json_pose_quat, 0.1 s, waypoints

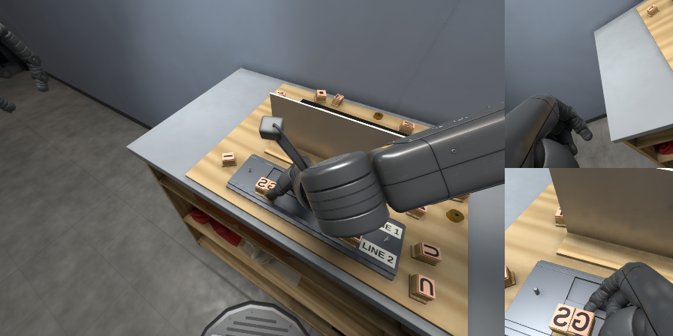R 390 -1 912, 10 51 -86, 87 -46 -17, 14, tips 15 27 124, 15 67 125, 7 45 62, -10 43 56, -22 41 51. L 391 398 1106, 0 0 -100, -98 17 0, 25, tips 15 -19 124, 15 -75 125, 6 -43 74, -10 -40 66, -21 -39 59. Base. Head 7 42. Camera 147 12 1271, 63 9 -77, 12 -99 -2
{"right": {"position": [0.390, -0.001, 0.912], "rotation": [0.202, -0.835, -0.480, -0.178], "gripper": 0.014, "thumb": [0.015, 0.027, 0.124], "index": [0.015, 0.067, 0.125], "middle": [0.007, 0.045, 0.062], "ring": [-0.010, 0.043, 0.056], "little": [-0.022, 0.041, 0.051]}, "left": {"position": [0.391, 0.398, 1.106], "rotation": [0.001, 0.643, -0.766, -0.001], "gripper": 0.025, "thumb": [0.015, -0.019, 0.124], "index": [0.015, -0.075, 0.125], "middle": [0.006, -0.043, 0.074], "ring": [-0.010, -0.040, 0.066], "little": [-0.021, -0.039, 0.059]}, "base": [0.000, 0.000, 0.000], "head": [0.120, 0.739]}

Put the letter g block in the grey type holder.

{"right": {"position": [0.392, -0.002, 0.910], "rotation": [0.201, -0.832, -0.485, -0.178], "gripper": 0.000, "thumb": [0.017, 0.037, 0.122], "index": [0.016, 0.056, 0.122], "middle": [0.007, 0.044, 0.063], "ring": [-0.010, 0.044, 0.055]}, "left": {"position": [0.392, 0.398, 1.106], "thumb": [0.016, -0.019, 0.124], "little": [-0.022, -0.040, 0.058]}, "head": [0.115, 0.739]}
